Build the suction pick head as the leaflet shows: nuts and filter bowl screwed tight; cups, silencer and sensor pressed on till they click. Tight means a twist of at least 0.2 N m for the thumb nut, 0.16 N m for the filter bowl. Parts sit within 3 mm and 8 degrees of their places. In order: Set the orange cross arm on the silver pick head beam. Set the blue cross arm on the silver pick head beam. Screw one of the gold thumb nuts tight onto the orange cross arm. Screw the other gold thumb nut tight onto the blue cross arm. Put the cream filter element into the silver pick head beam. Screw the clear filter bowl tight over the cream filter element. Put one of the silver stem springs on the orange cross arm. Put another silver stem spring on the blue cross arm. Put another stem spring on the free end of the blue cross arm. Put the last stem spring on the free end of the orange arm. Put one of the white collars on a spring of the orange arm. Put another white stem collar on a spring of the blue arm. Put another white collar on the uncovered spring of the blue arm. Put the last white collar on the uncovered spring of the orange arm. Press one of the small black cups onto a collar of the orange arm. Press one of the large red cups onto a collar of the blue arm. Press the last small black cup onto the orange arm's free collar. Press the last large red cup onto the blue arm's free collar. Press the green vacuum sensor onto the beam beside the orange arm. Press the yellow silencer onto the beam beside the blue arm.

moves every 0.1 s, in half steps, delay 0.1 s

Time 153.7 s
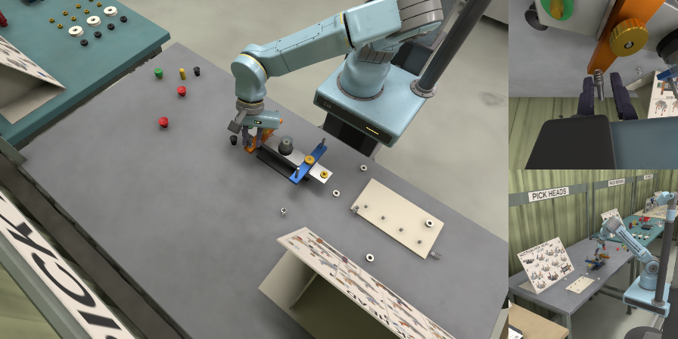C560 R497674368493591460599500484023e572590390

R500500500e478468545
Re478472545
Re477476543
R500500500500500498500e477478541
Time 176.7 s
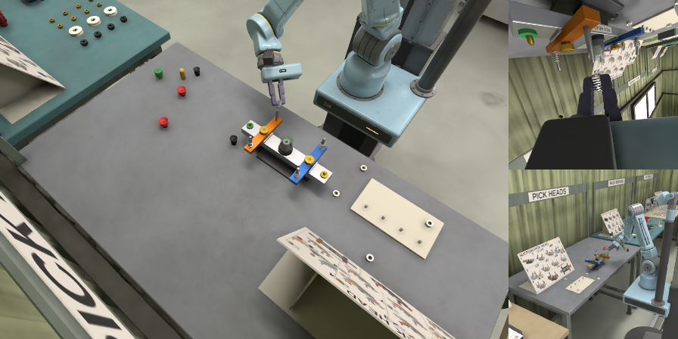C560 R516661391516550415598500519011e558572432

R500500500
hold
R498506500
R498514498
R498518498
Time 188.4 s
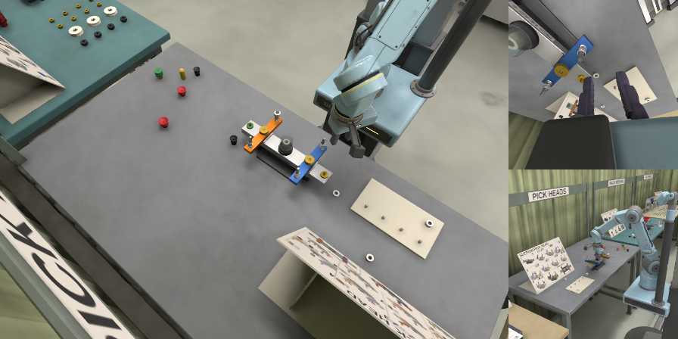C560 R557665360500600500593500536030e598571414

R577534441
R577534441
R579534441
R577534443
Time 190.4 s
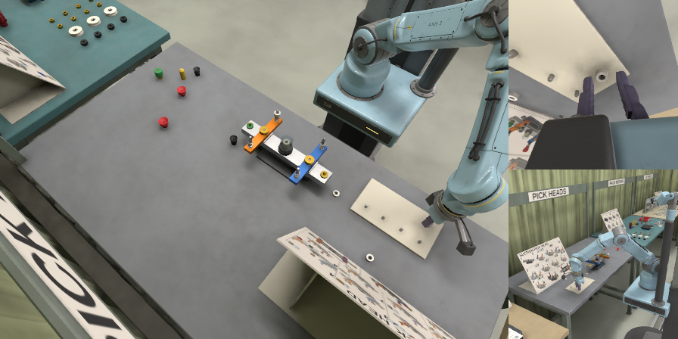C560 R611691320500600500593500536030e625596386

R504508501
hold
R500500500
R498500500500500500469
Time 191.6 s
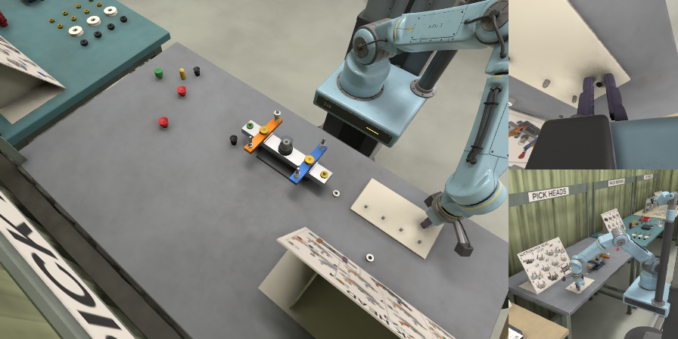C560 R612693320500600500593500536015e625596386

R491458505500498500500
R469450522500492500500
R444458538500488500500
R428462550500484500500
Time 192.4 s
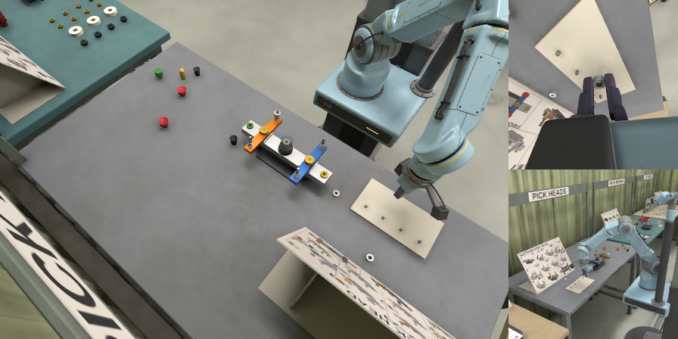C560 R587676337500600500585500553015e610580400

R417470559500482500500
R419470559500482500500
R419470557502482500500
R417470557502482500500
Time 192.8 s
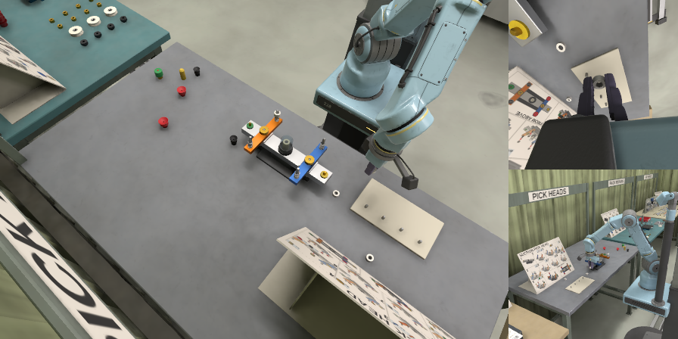C560 R569670350500600500576500565015e599573410

R417470559500482500500
R417472559500480500500
R422478555502482500500
R439492542502486502500
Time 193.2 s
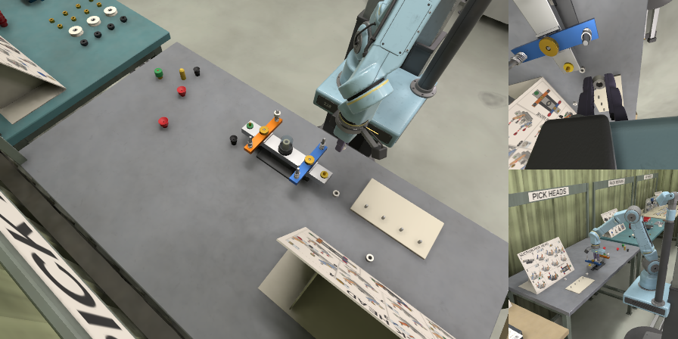C560 R551664363501600500566500575015e591569418

R460506530500492502500
R480508515500496500500
hold
hold
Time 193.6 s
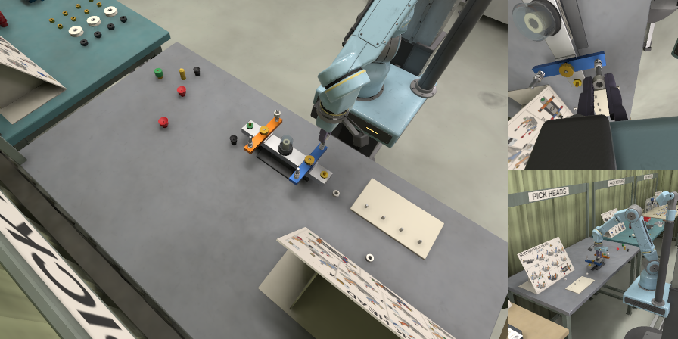C560 R545665367500600500563500578015e588569419

hold
R500506500
R502512500
R502518498
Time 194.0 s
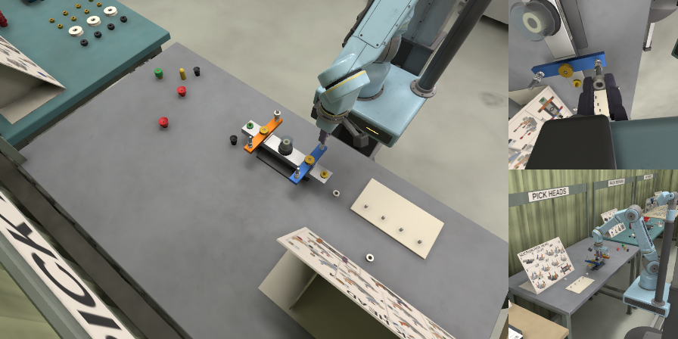C560 R546666367500600500563500578015e588569418

R502522500
R500526500
R500534500
hold
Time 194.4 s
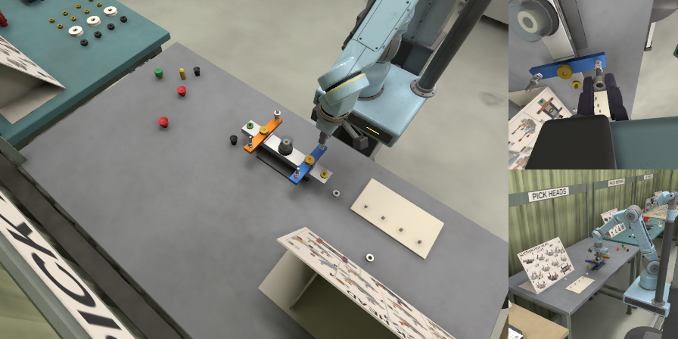C560 R546668366501600500563499578015e588570416

hold
R502512498
hold
R502508498
R502498498
R502484498
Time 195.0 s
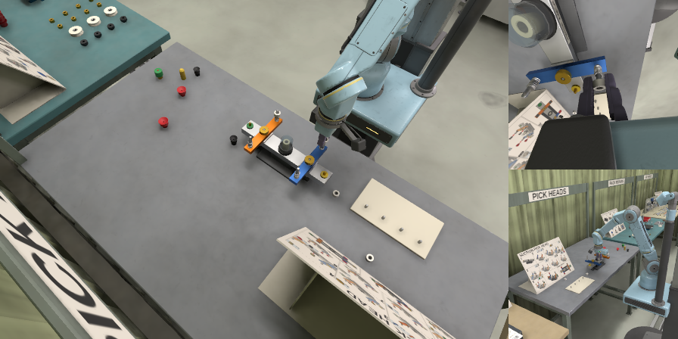C560 R546669367501600500563499578015e588570416

R502470498
R500468498
R500482498
hold
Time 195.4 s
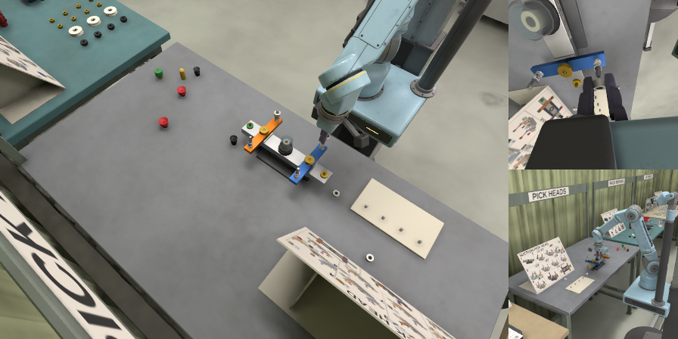C560 R546664366500600500563500578015e589569419

R500500500
hold
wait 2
R500500500491500491500
R500500500484500482500
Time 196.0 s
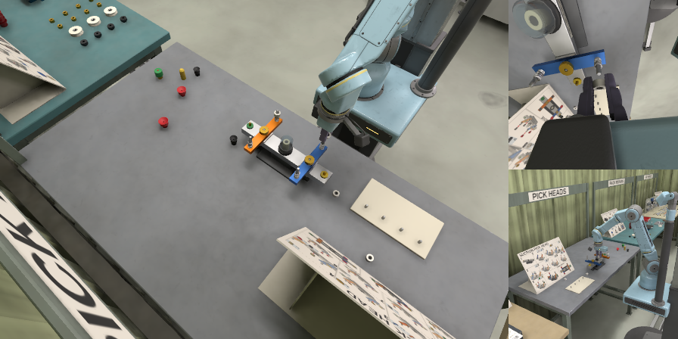C560 R546664366501600499563500578015e588569420

R500500502481500476500
R502502502480500472500
R500502500478500473500
R498502500478500475500
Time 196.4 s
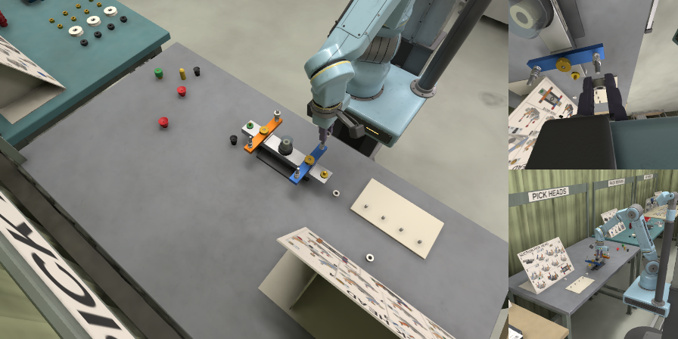C560 R546664366519597485563500578015e582568422

R500508500483500480500
R500514502490500487500
R500510502495500495500
hold
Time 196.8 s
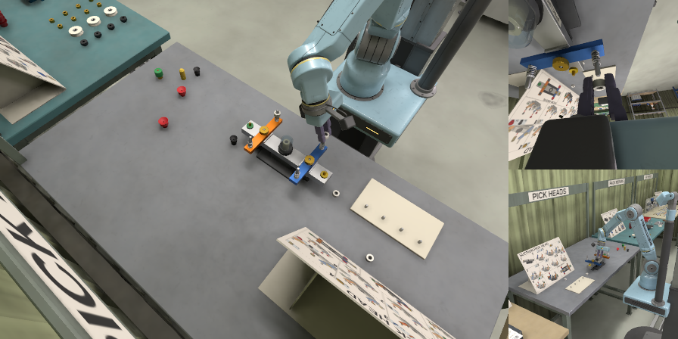C560 R546666367531592475563500578015e578569422

hold
hold
R502508498
R502514498
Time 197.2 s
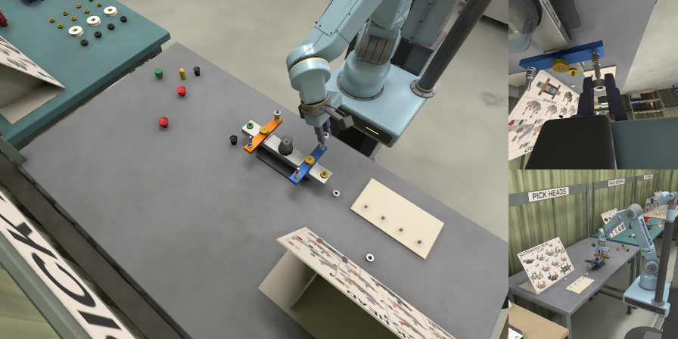C560 R546666366531591474563500578015e578569421

R502518498
R500520500
R502522500
R500520500
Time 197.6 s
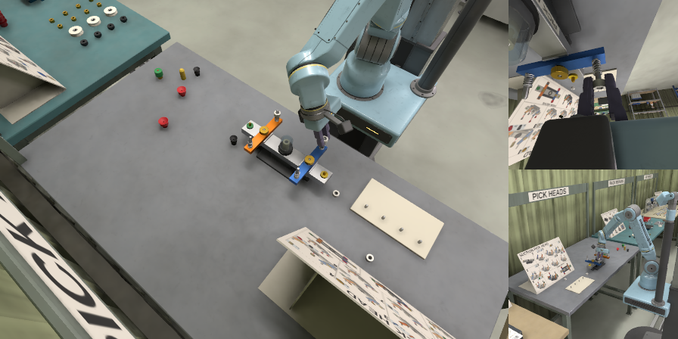C560 R546671366531591475563500578015e576571419

hold
R500504500
hold
hold
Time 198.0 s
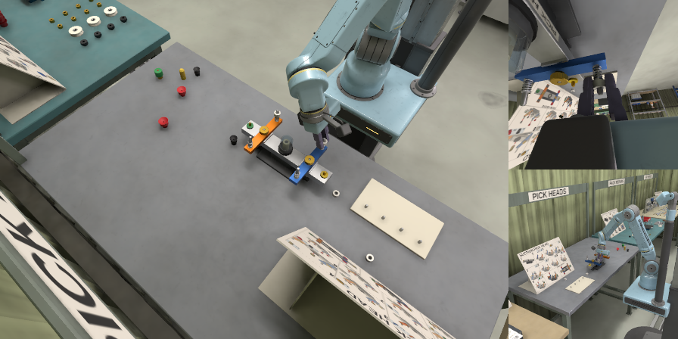C560 R546672366531591474563500578015e576571418

R500500498500500500512
R497500496
hold
hold
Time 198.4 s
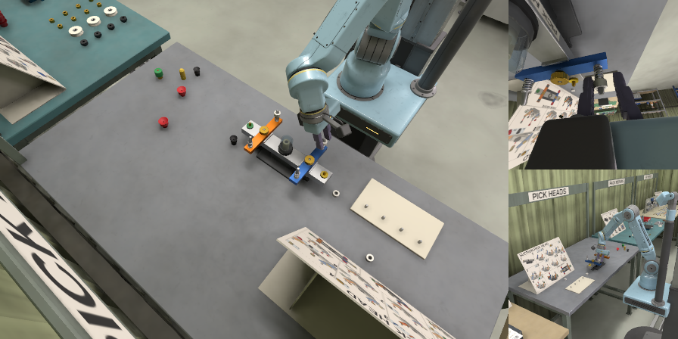C560 R546672366531591474563500578027e576571418

hold
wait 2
R500480500
R500458498
R503444494503496504500
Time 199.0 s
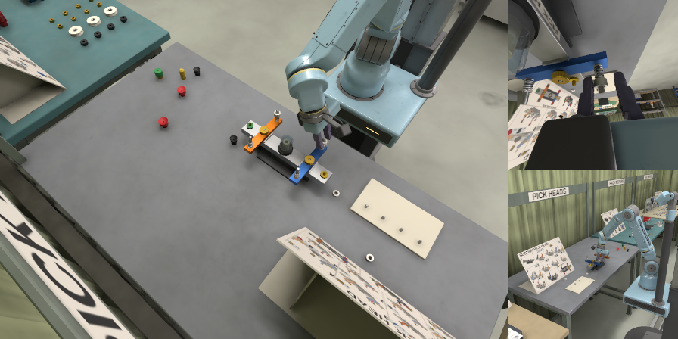C560 R546669366531591474563500578027e577570420

R506446483507490509503
R515474462515480520500
R523510443523470533500
R529538428526462543500
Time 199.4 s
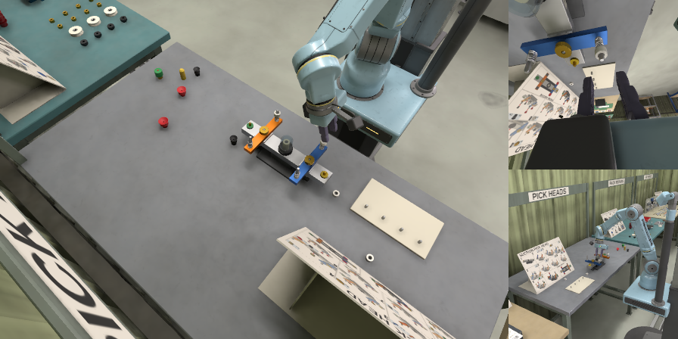C560 R548661360523596485554500584030e583570417

R531550427522458547500
R531558425519456550500e566542417
R529562430514460549500e572546418
R522572451509472535500e555546430
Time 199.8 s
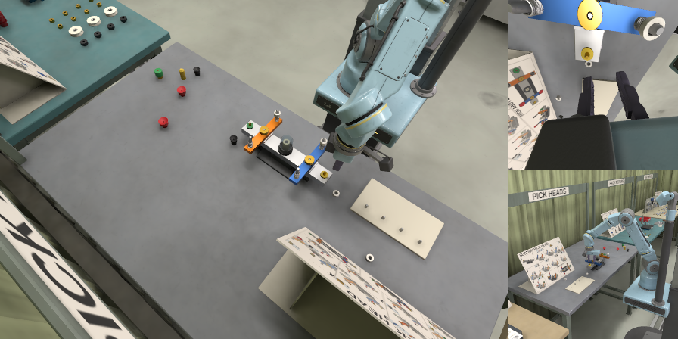C560 R554672344489599503525500597030e595579400

R511580474502486518500
R503572492501494508500
R502554500
R500528502
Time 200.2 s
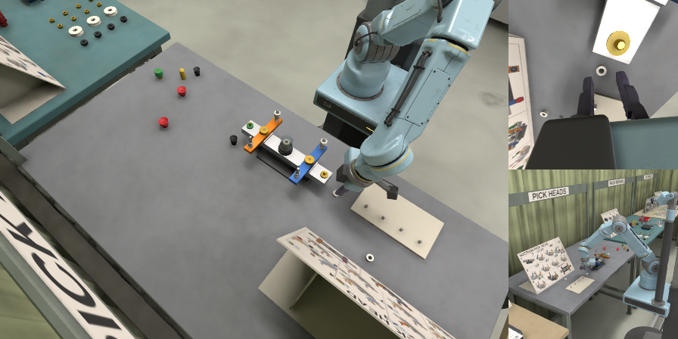C560 R557688339476597504515500599030e599586390

hold
hold
hold
R500512500
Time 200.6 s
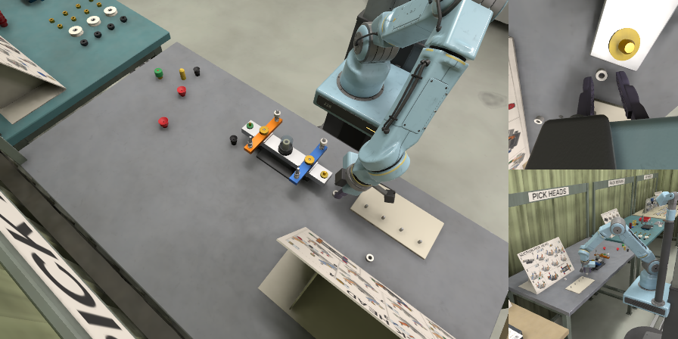C560 R557690339476597504516500599030e599587390

R500522502
R501522504
R501516504
R500508502
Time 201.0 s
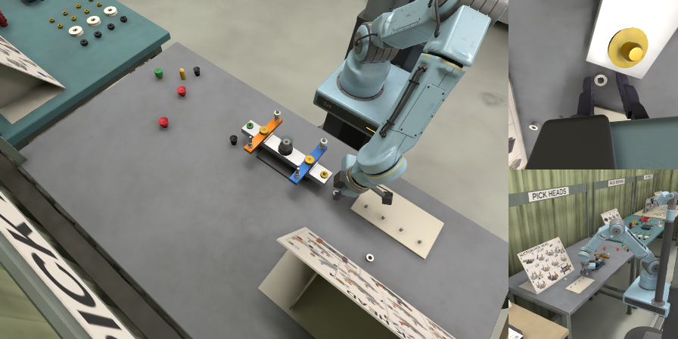C560 R557694340476597504516500599030e599588388

hold
hold
R500500500500500500469
hold
hold
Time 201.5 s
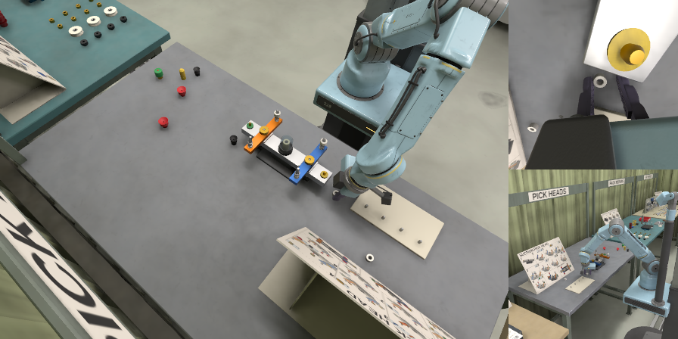C560 R557694340476597504516500599027e599588388

hold
hold
hold
hold
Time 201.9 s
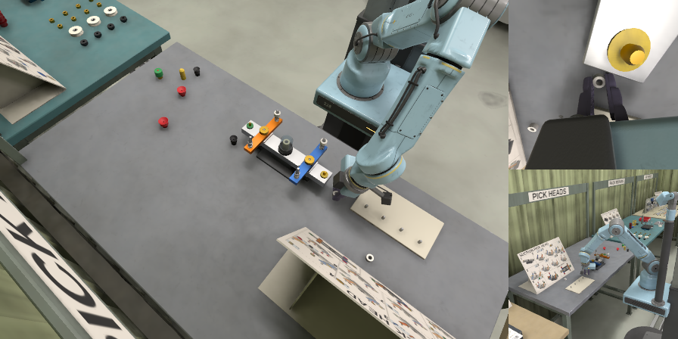C560 R557694340476597504516500599015e599588388

hold
R500480500
R500458500
R498430500
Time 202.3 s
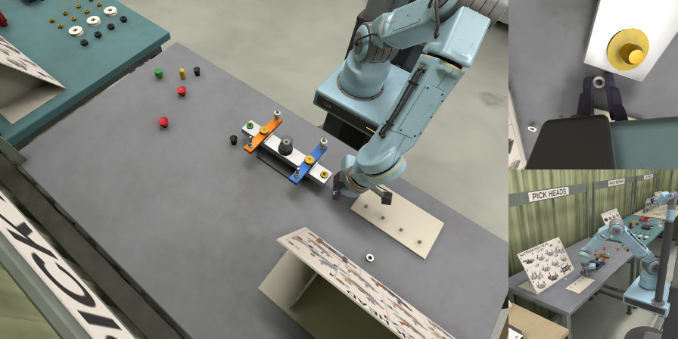C560 R557691340476597504516500599015e599586390

R494416501500498500500
R474416503500486500500
R452430506500474500500
R432442507502466500500
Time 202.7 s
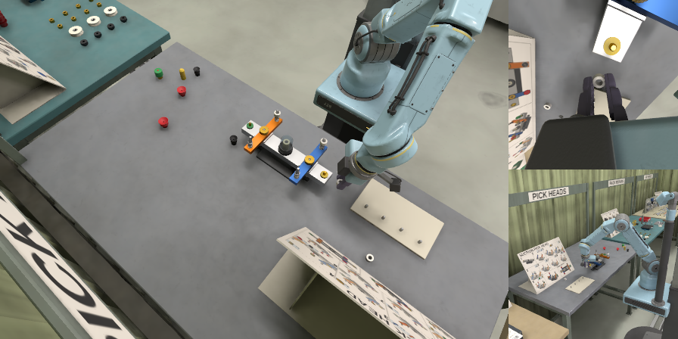C560 R553674340476597502508500600015e596579400

R425448510502460500500
R419454511500456500500
R421466512500458500500
R439488508500466500500
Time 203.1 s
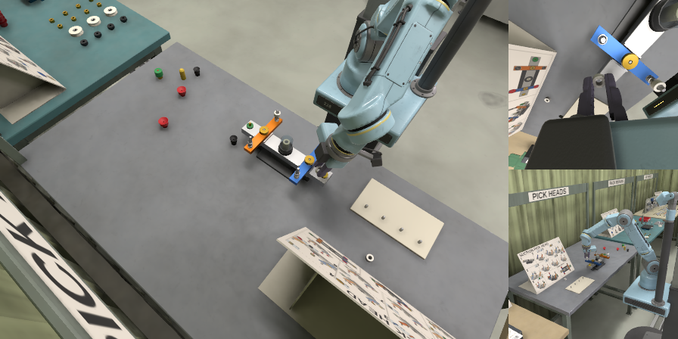C560 R537663343476597495478500597015e585575406

R460510505500478500500
R480512501
R494504501500498500500
R502500500
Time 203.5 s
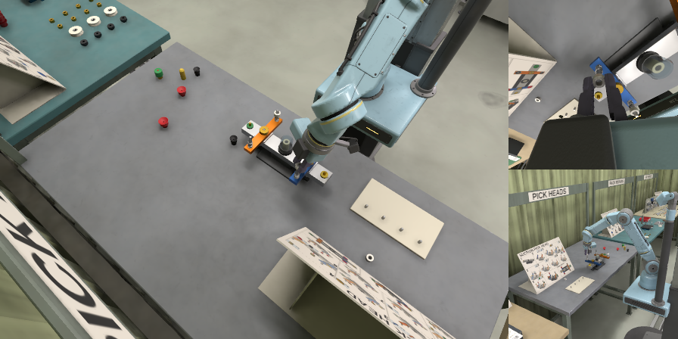C560 R529664344477597492465500594015e581576406

hold
R500502500
R500506500
R502512502
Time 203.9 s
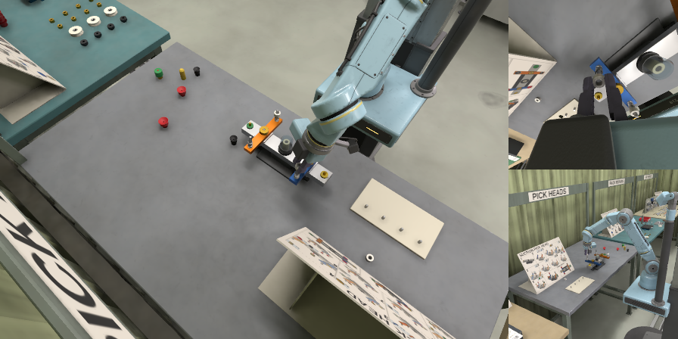C560 R529664344477597492464500593015e581576406

R502518502
R502522500
R500522500
R500520500
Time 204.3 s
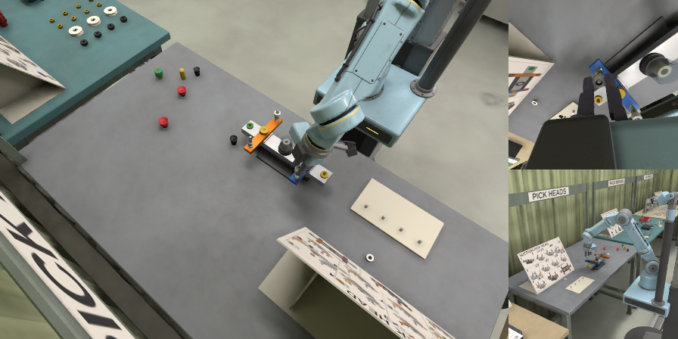C560 R529669344477597492464499593015e581577404

hold
hold
hold
R502500498500500500512
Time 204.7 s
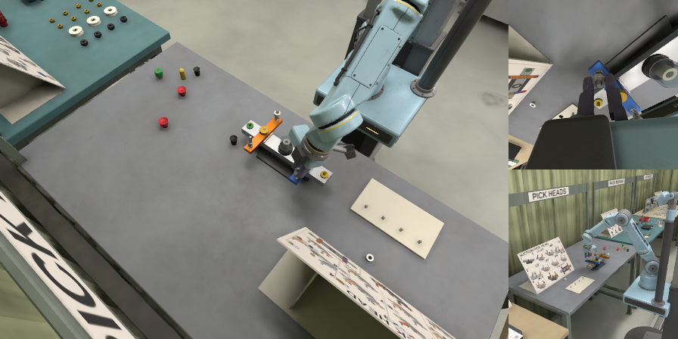C560 R529670344477597492464500593015e580578404

R501500496
hold
hold
R502500500
hold
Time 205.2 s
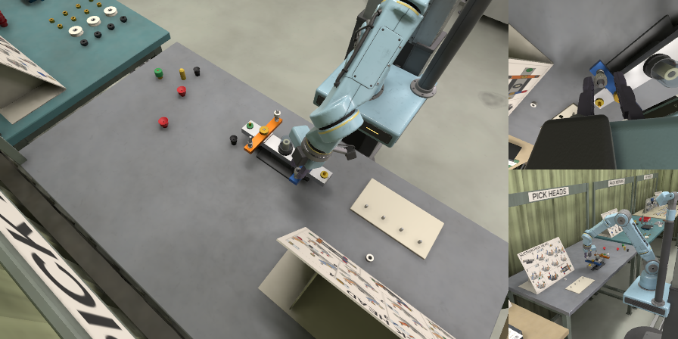C560 R529670343477597492465500593027e581578403

R500500500
hold
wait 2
R502478500
R505458495500498498500
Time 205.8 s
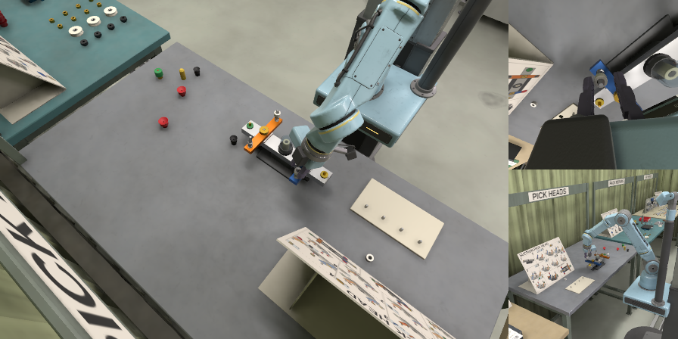C560 R530670343477597492465499594027e581577404

R521458479499490496500
R539474459501482494500
R557500442505476493500
R568526433505470491503
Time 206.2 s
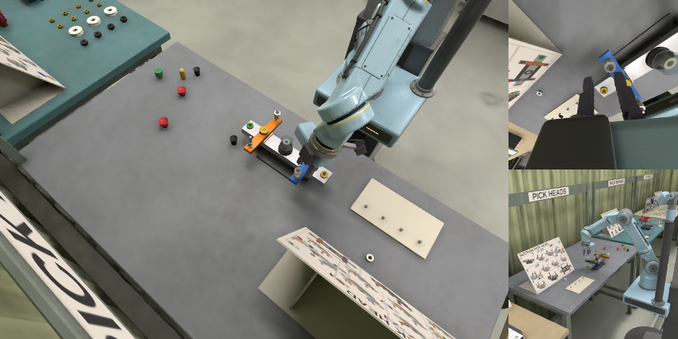C560 R536662337481598491456500590027e582577404

R569544428505468491500
R566548433505470491500
R566550433507472491500
R566552433507472491500
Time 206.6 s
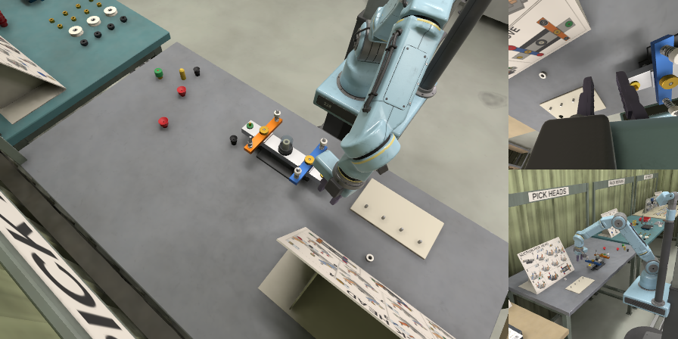C560 R551671322490599492436500577030e582586392

R568552433507470493500
R568550435507470493500
R566550435507470493500
R560550438507472493500
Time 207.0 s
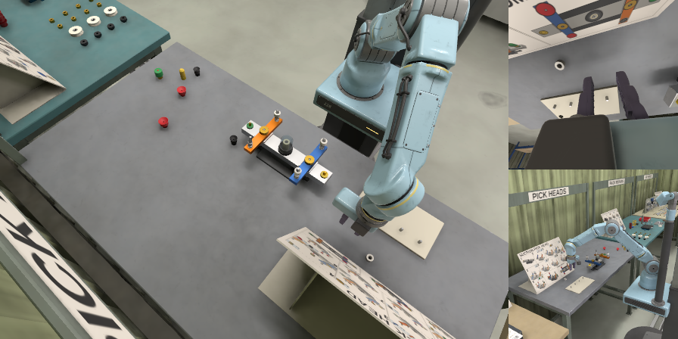C560 R566682307497600496421499561030e584599379

R550538451505478495500
R534526467504486497500
R518512484
R505504495500498500500
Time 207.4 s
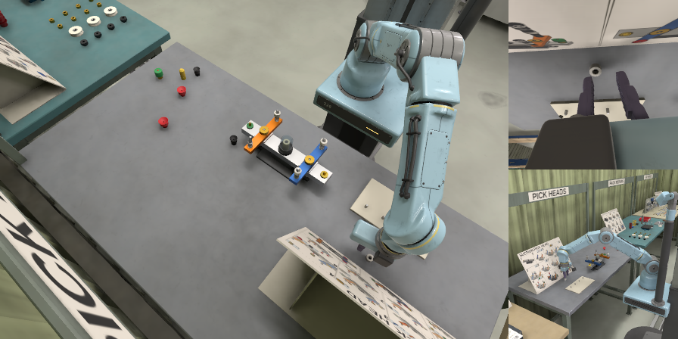C560 R575690298500600500413500549030e586608372

hold
hold
R498512498
R497522496
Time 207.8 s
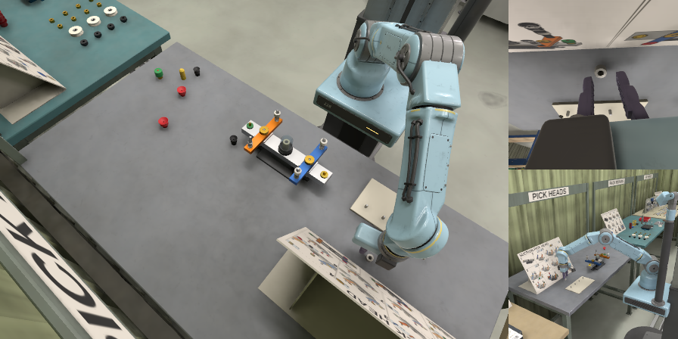C560 R575690298500600500413500549030e586609372

R496522499
R496516501
R496508503
hold
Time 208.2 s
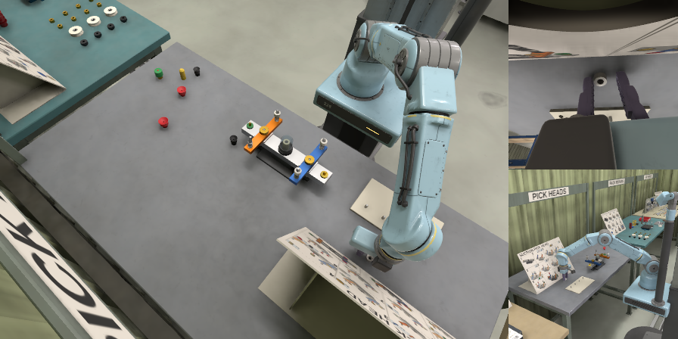C560 R575694298500600500413500549030e585610371

hold
R500500500500500500469
hold
hold
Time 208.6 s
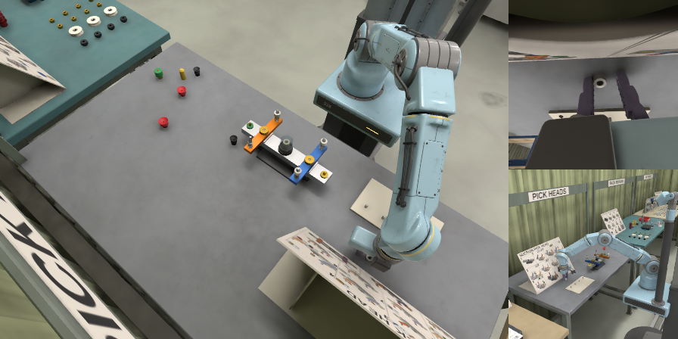C560 R574694298500600500413500549025e585610371

hold
hold
hold
hold
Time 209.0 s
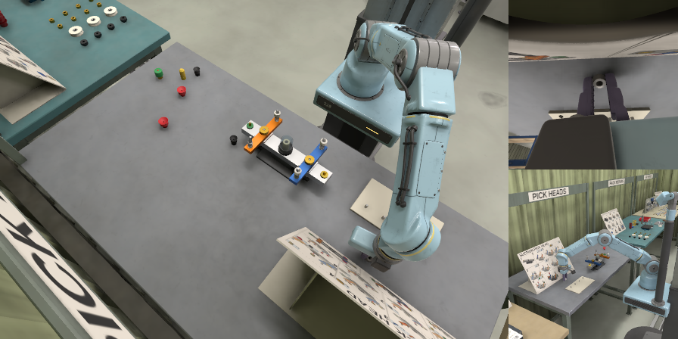C560 R574694298500600500413500549016e585610371

hold
R495480505
R486462514
R466452535
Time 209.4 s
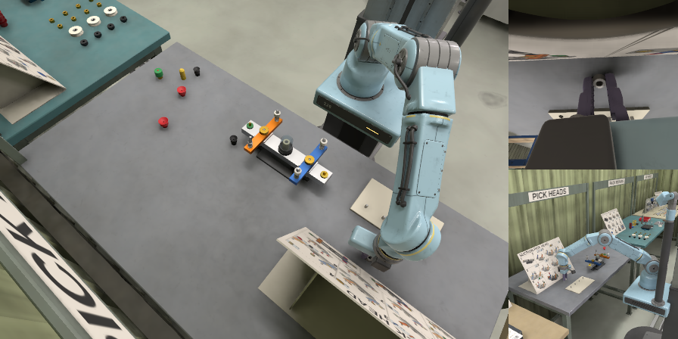C560 R574691298500600500413500549016e585607373

R446450551
R433448561
R432450565
R434454565
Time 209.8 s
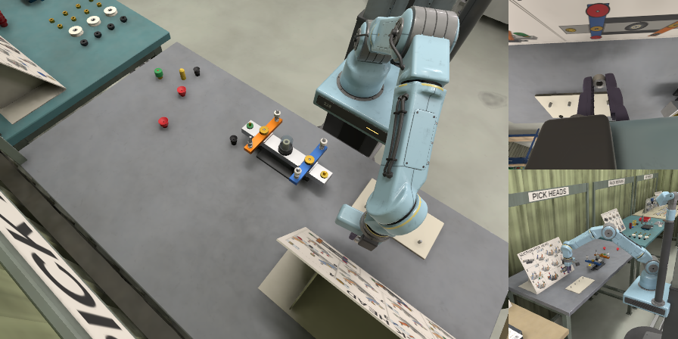C560 R562681310500600500413500549016e578595383

R436454563
R436454563
R434452563
R432452565
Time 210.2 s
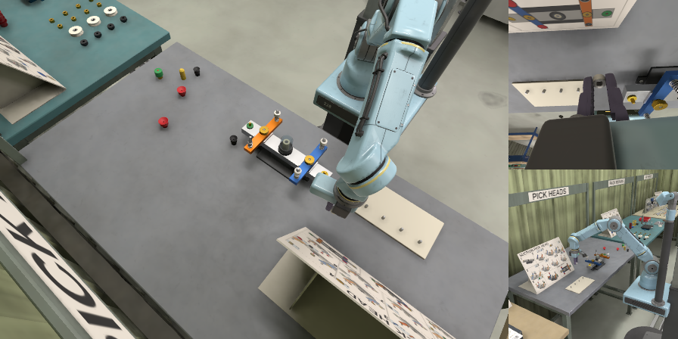C560 R547671324500600500413500549016e573586395

R434456565
R430464568
R428478568
R427492570500500498500
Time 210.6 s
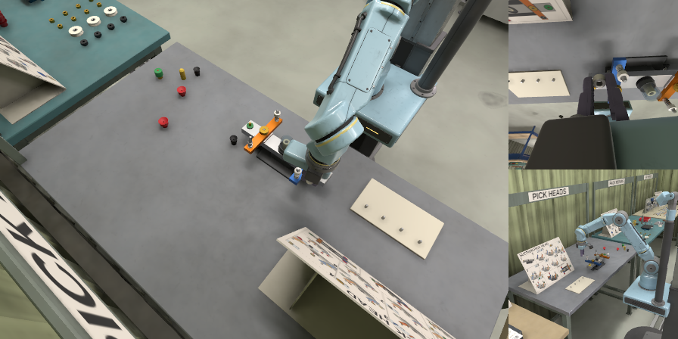C560 R532662338499600500413499549016e568580405

R429500570
R425504572
R425504572
R429506570
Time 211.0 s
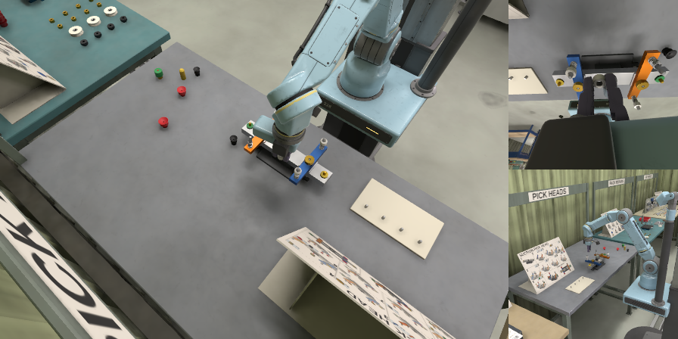C560 R516662354500600500413500549016e561578413

R430508568
R446510551
R464510535
R482506518
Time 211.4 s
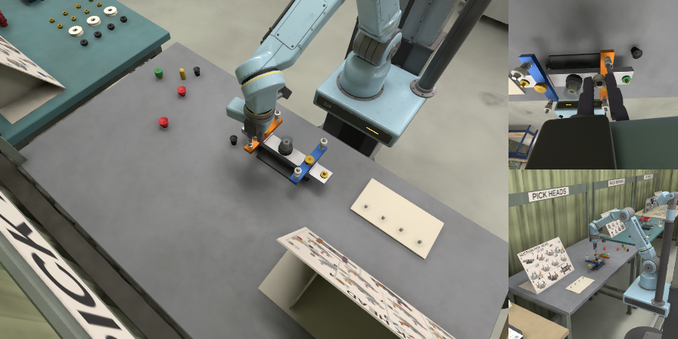C560 R502664367500600500413500549016e556578417

hold
hold
R500506498
R500514498
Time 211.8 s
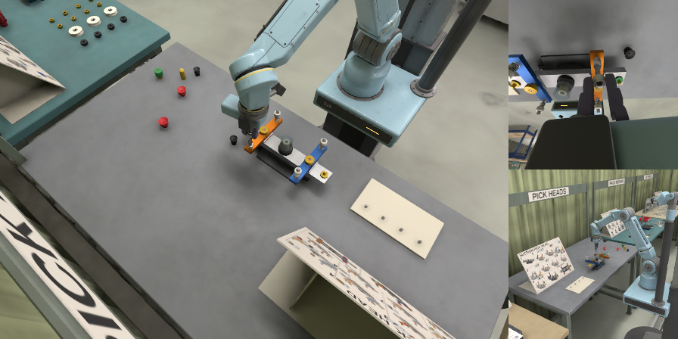C560 R501664368500600500413500549016e555579417

R500520498
R502520500
R500520500
R500518500
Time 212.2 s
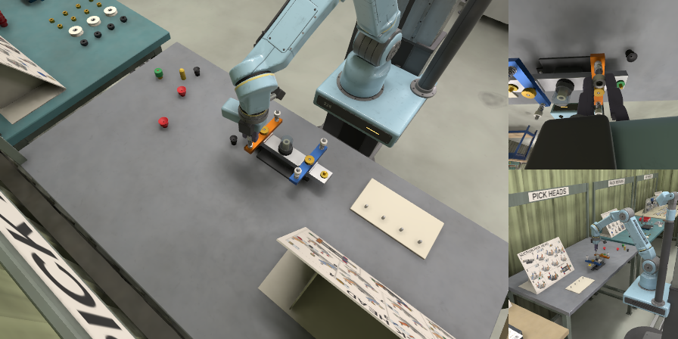C560 R501668368500600500413500549016e554580416

R500512500
hold
hold
hold
